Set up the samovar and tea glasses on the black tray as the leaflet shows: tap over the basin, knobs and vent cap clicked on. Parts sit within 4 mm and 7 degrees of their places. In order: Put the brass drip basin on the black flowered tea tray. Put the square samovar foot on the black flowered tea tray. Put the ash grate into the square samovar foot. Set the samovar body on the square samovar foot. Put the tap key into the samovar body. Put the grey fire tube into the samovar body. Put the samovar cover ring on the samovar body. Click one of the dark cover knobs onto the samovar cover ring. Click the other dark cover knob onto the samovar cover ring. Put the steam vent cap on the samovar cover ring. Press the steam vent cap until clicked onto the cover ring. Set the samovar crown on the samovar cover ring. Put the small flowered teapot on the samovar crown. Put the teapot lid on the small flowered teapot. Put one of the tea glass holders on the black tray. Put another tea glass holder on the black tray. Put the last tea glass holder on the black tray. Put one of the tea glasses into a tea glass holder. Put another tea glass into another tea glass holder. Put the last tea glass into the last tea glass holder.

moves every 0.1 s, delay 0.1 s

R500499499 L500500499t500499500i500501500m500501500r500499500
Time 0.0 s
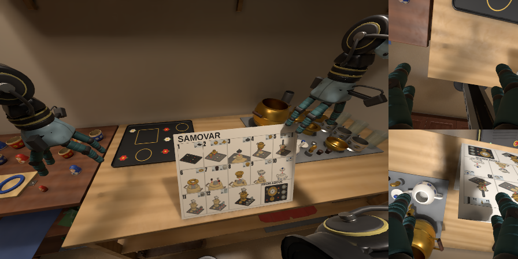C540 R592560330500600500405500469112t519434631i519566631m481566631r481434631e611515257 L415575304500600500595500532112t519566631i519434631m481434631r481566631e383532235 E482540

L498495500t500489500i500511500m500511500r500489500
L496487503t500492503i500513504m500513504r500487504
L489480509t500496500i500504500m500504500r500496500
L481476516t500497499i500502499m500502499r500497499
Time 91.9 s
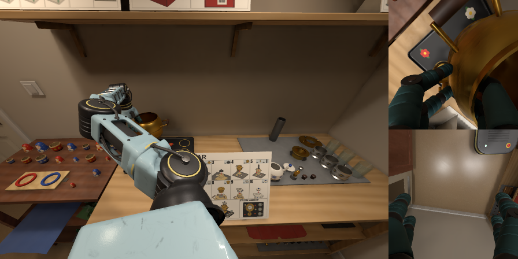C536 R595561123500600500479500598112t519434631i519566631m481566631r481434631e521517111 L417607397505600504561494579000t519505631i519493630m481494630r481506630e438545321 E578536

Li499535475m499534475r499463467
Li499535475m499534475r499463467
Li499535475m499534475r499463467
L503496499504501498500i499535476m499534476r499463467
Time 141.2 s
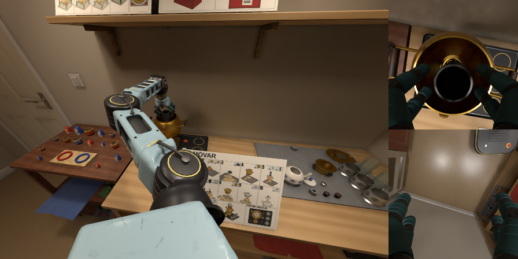C536 R595562124500600500479500598112t519434631i519566631m481566631r481434631e520516112 L456597428500595532600499502062t519539631i519461631m481461631r481539631e448546334 E578536

L518475482497498500500
L529480471494497500500
L536487463492495500500
L540494460490494499500
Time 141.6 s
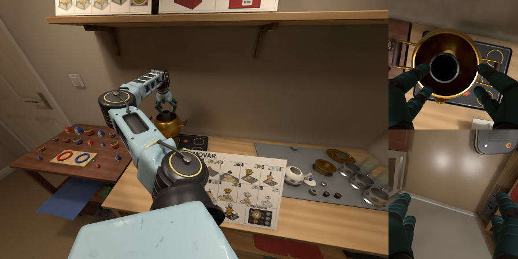C536 R595562124500600500479500598112t519434631i519566631m481566631r481434631e520516112 L461589423499596529600499504062t519539631i519461631m481461631r481539631e446542332 E578536

L535502463490494499500
L528509471491496499500
L518510481493497499500
L510507490
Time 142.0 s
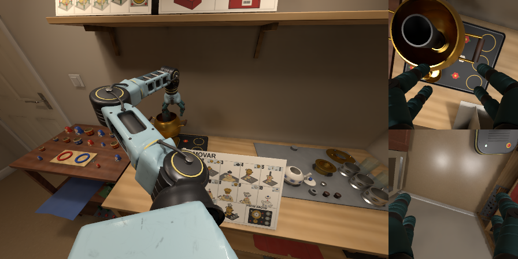C536 R595562124500600500479500598112t519434631i519566631m481566631r481434631e520516113 L473588411498598520599500511062t519539631i519461631m481461631r481539631e445539330 E578536

hold
L501501498
hold
hold
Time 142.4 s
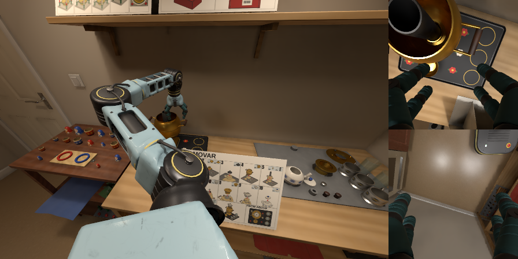C536 R595562124500600500479500598112t519434631i519566631m481566631r481434631e520516113 L475590408498599516599500512062t519539631i519461631m481461631r481539631e445539330 E578536

hold
hold
L500500500
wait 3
B503499499
B510497497
L501499500 B520495494
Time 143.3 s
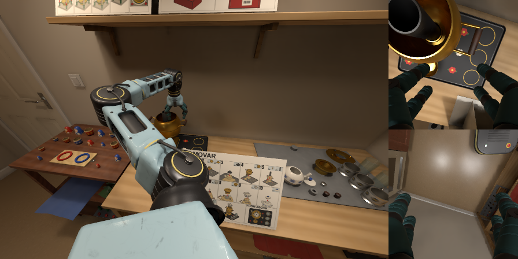C536 R595562124500600500479500598112t519434631i519566631m481566631r481434631e520516112 L475591408499599516599499512062t519539631i519461631m481461631r481539631e445539330 E578536

B529492491
B538489488
B546487485
L502499498 B553485483
